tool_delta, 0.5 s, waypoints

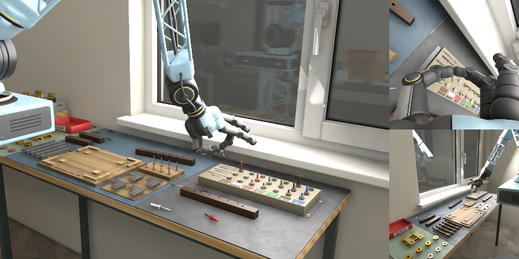R 94 404 1204, 45 77 45, 86 -51 1, 0, tips 0 -13 157, 30 95 176, 0 7 160, -30 96 176. Camera 509, 1 27 96, 100 -2 0

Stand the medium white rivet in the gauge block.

R457552519467510564500t500504498i500500500m500493496r500500500
